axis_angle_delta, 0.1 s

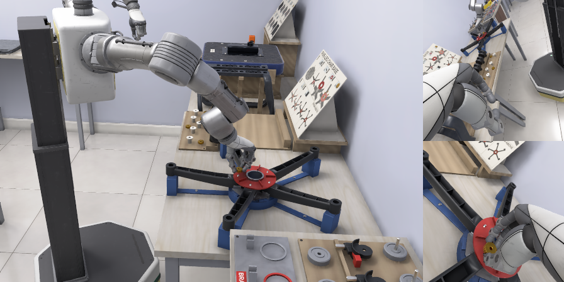R 467 -429 887, 0 0 -100, 100 10 0, 17, tips 16 34 134, 26 68 136, 6 66 135, -11 47 60. L 365 579 1092, 0 0 -100, -17 99 0, 4, tips 17 -36 122, 19 -66 124, 7 -47 80, -11 -43 71. Base. Camera -117 -1516 1620, 36 81 -46, 92 -38 4

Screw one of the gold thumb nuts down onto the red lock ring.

right position: -0.1 0.0 -0.1; gripper: 0.2; thumb: 0.1 1.3 -0.4; index: -0.2 -0.8 -0.3; middle: 0.1 -0.6 -0.3; ring: 0.0 0.0 0.0
left position: 0.0 0.0 0.0; gripper: 0.4; thumb: 0.0 0.0 0.0; index: 0.0 0.0 0.0; middle: 0.0 0.0 0.0; ring: 0.0 0.0 0.0
base: 0.0 0.0 0.0
